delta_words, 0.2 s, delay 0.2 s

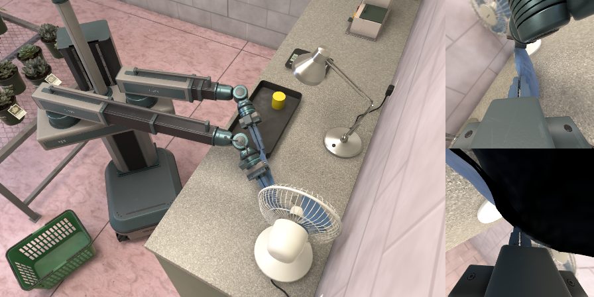R 149 1090 540, 46 35 -82, 71 -70 10, 3. L 120 1090 769, 32 35 -88, -86 49 -11, 3. Camera 1225, -2 82 58, 100 3 0

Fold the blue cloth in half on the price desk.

R left 32 down 23 away 2 tipaway 4 ccw 7 tipleft 5 open 3 L left 43 down 23 away 1 tipaway 1 ccw 4 tipleft 15 open 2
